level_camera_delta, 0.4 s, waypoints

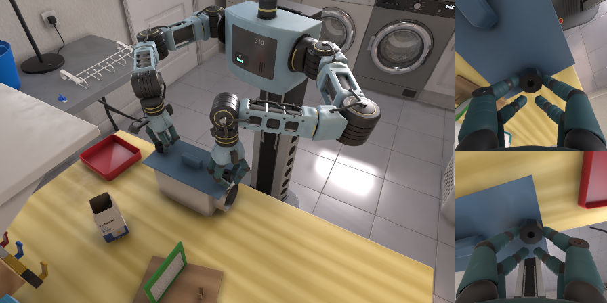R -204 604 669, 5 100 5, -71 0 70, 28, tips 19 -22 131, 19 22 131, -19 11 128, -19 -11 128. L 0 604 519, 4 100 -7, 90 0 45, 28, tips 19 21 131, 19 -23 131, -19 -14 129, -19 14 129. Base. Camera 756, -1 69 72, 100 1 0

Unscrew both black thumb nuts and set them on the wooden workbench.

R481501504501371500485t500509498i500486496m500498500r500502499 L509499515500372500484t500489496i500517495m500506498r500494497
